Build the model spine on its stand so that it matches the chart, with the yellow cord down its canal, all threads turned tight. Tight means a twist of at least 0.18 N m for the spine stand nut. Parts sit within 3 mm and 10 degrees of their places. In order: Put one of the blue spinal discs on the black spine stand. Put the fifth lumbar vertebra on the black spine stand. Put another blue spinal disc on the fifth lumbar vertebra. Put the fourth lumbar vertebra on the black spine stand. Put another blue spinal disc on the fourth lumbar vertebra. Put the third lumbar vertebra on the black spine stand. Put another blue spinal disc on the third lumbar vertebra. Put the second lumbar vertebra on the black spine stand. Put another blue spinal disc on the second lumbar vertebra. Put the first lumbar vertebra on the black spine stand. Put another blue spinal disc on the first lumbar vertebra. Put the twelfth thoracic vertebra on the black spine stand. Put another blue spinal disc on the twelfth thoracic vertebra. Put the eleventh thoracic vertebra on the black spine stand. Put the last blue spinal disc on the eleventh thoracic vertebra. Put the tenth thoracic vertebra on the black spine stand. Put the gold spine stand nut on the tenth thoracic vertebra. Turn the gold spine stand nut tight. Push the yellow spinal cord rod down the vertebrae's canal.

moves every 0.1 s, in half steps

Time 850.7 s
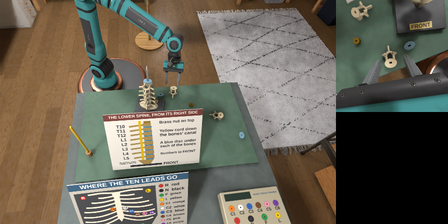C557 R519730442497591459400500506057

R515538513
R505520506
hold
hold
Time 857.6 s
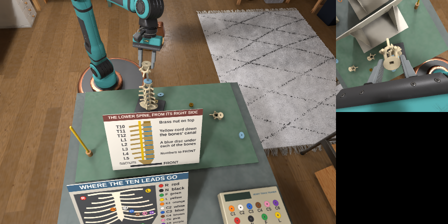C557 R487660407493593464402500519042

R500538504
R500546504494500501500
R500556504
R500564504
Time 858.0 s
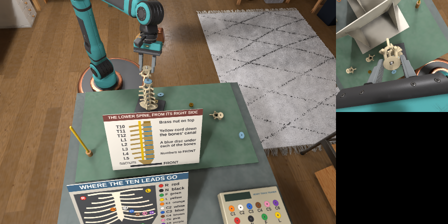C557 R487668407492592461402500519042

R500570504
R500562504
R499548503
R499530503
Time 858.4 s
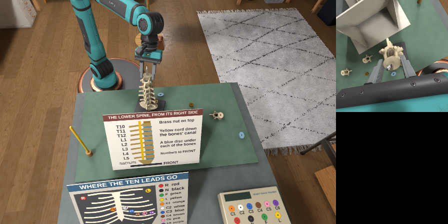C557 R487679407492592461402500519042

R499518503
R499508503
hold
hold
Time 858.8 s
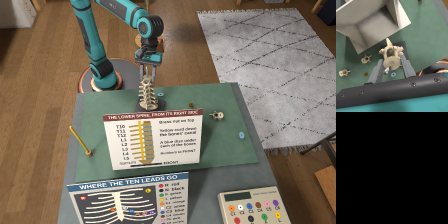C557 R487682407493592461402500519042

hold
R500498504500500500514
hold
hold
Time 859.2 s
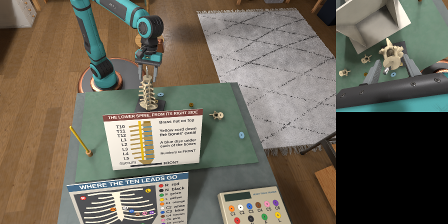C557 R487682407493592461402500519056

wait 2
R502492510
R505488520
R508478536
R509472549
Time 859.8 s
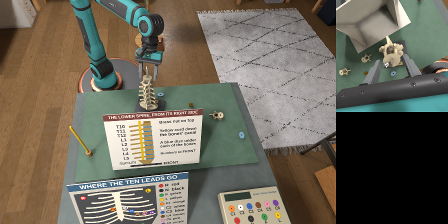C557 R488681409493592461402500519056

R510474551
R510484546500498500500
R514510540498494501500
R516542536498488501500
